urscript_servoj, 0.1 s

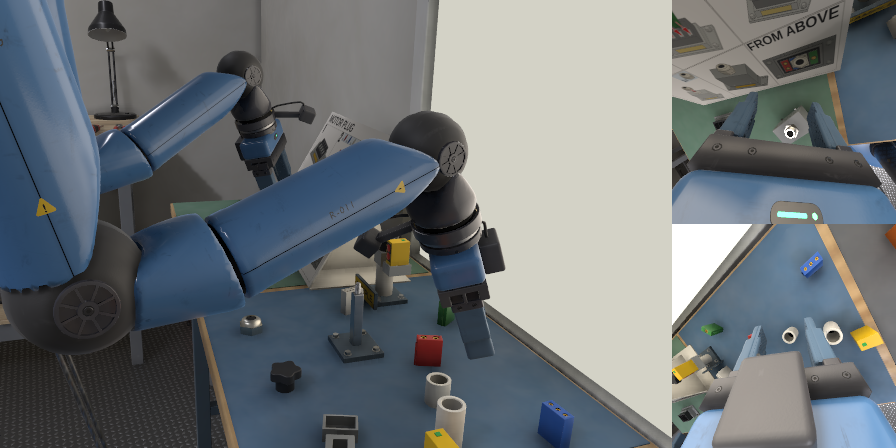R joints -11 6 105 1 -87 36, 546 -119 115, 40 10 -91, -37 -89 -26, 56. L joints 24 -3 123 0 -99 126, 441 378 156, 34 16 -93, -45 -84 -31, 70. Torso joints 735. Base. Camera 200 -627 410, 31 90 -29, 95 -32 3
servoj([-0.1957, 0.1062, 1.8294, 0.0192, -1.5141, 0.6345]) # right
rq_move(102) # right
servoj([0.4197, -0.0451, 2.1508, -0.0055, -1.7217, 2.1914]) # left
rq_move(64) # left
set_torso([0.735])
set_base([0.000, 0.000, 0.0000])

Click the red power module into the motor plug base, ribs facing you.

servoj([-0.1174, 0.1352, 1.7659, 0.0063, -1.4911, 0.2479]) # right
servoj([0.3449, -0.0704, 2.1726, -0.0012, -1.6911, 1.9113]) # left
rq_move(71) # left
set_base([0.000, 0.000, 0.0002])
